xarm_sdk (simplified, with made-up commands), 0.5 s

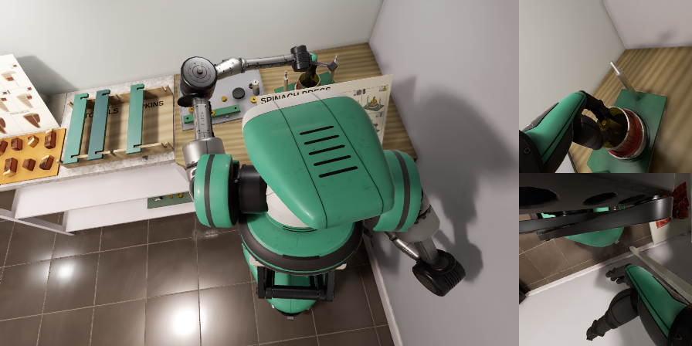R 37 -255 725, -67 -58 -46, 40 23 -89, 96, tips 15 -12 123, 21 106 124, 4 106 125, -13 107 122, -28 104 102. L 583 -55 958, 3 -3 -100, -96 28 -4, 13, tips 15 -32 124, 24 -60 126, 6 -60 125, -10 -43 56, -22 -41 51. Base. Camera -177 43 1778, 39 9 -91, 4 -100 -8
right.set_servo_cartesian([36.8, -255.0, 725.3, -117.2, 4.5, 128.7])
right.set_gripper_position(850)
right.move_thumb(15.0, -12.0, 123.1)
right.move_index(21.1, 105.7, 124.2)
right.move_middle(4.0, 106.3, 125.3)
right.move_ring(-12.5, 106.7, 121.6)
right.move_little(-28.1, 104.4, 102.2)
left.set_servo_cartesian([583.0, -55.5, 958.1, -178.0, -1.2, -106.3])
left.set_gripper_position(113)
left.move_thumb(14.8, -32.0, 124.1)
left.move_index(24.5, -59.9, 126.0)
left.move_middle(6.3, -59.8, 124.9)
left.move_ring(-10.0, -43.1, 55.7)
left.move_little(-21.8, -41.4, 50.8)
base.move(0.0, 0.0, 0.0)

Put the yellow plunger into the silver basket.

right.set_servo_cartesian([36.7, -255.0, 725.3, -117.2, 4.5, 128.7])
left.set_servo_cartesian([583.2, -55.7, 954.4, -177.9, -1.2, -106.2])
left.set_gripper_position(4)
left.move_thumb(20.1, -59.8, 112.6)
left.move_index(20.5, -42.8, 119.0)
left.move_middle(5.7, -48.4, 119.5)
left.move_ring(-10.1, -43.4, 55.6)
left.move_little(-21.3, -41.0, 51.2)
base.move(-0.1, 0.0, 0.0)
